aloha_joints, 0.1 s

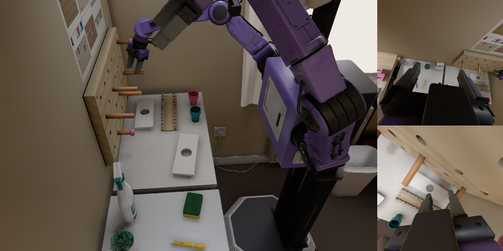R joints 137 24 1 64 0 -60 -42, 664 -438 1039, 35 -3 -94, 68 -68 27, 42. L joints 159 26 76 62 -29 -119 75, 490 185 1484, 71 0 -71, 0 -100 0, 94. Torso joints 725. Base. Camera 465 750 1723, -4 -74 -67, -100 6 -2
[2.773, 0.462, 1.319, 1.089, -0.507, -2.085, 1.308, 1.00, 2.392, 0.421, 0.011, 1.117, -0.001, -1.046, -0.742, 0.44, 0.725, 0.000, 0.000, 0.000]

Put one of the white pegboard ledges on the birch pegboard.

[2.773, 0.461, 1.319, 1.088, -0.507, -2.085, 1.308, 1.00, 2.284, 0.490, 0.079, 1.099, -0.020, -1.071, -0.929, 0.44, 0.725, 0.000, 0.000, 0.000]
